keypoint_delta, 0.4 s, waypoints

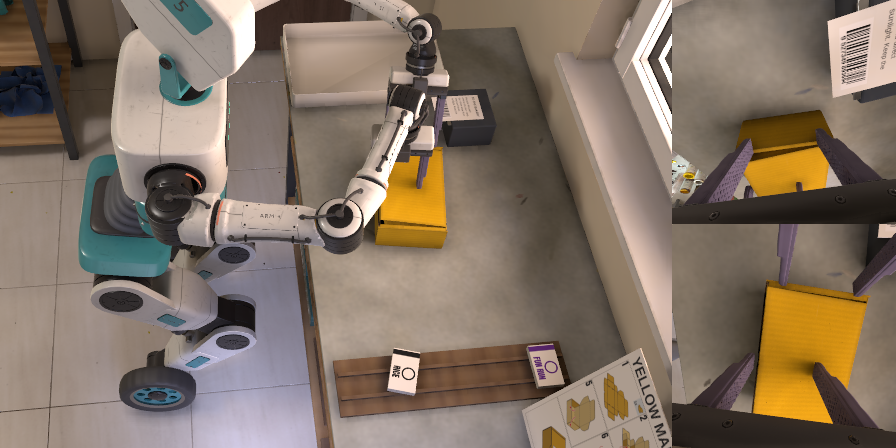R 247 1524 1134, 5 100 0, 100 -6 -3, 89. L 287 1533 1262, -1 88 -48, 100 0 -2, 96. Base. Camera 1613, 6 83 55, 100 -7 0

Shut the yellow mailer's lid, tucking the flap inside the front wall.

R504516499492495502483506502 L500515499504503506495503505 B500500500
